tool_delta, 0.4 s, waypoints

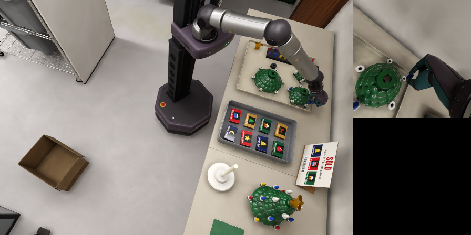R 823 1040 585, 0 100 0, 96 0 -28, 2, tips 15 35 124, 16 58 125, 7 45 62, -10 42 56, -22 42 50. Base. Camera 1953, 4 91 41, 100 -5 0

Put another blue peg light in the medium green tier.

R502499526500501502498t501514495i502486495m500500500r500499501l501499501 B500499500
